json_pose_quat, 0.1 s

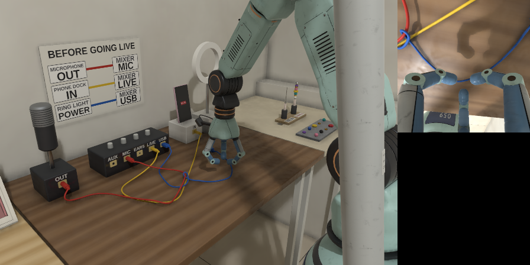R 367 -68 41, -1 0 -100, -37 -93 0, 26, tips 0 -21 132, 18 11 133, -18 10 133. Base. Camera -166 620 493, 63 -68 -38, -73 -68 0
{"arm": {"position": [0.367, -0.068, 0.041], "rotation": [0.000, 0.982, -0.187, -0.005], "gripper": 0.026, "thumb": [0.000, -0.021, 0.132], "index": [0.018, 0.011, 0.133], "middle": [-0.018, 0.010, 0.133]}, "base": [0.000, 0.000, 0.000]}

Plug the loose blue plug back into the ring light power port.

{"arm": {"position": [0.395, -0.091, 0.042], "rotation": [0.001, 0.998, -0.066, -0.006], "thumb": [0.000, -0.022, 0.132]}}
